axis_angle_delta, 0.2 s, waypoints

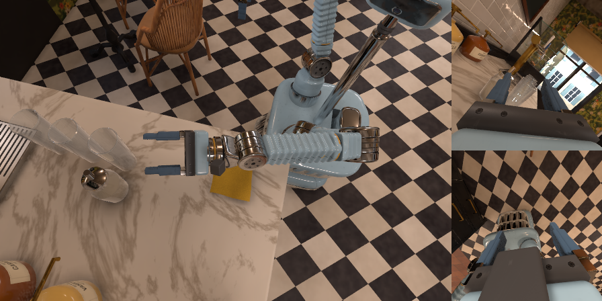R 424 -202 889, 0 0 -100, 0 -100 0, 94. L 477 554 1098, 92 35 18, 21 -83 52, 63. Camera 275 695 1581, 9 -36 -93, -97 -25 0

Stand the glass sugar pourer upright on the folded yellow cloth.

right position: 0.0 0.0 0.0
left position: 0.5 -0.4 1.4; rotation: 0.06 -0.91 -0.40 6.7; gripper: 5.8
